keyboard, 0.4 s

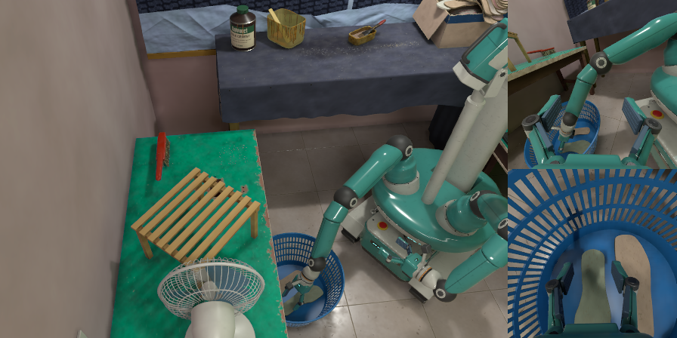R 141 1680 758, -44 84 -31, -59 0 81, 63. L 471 1270 784, -60 7 80, 78 27 56, 96. Camera 1752, -1 74 67, 100 1 0

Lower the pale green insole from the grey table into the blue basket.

R> d5 r85 w4 i1 q1 l2 z33
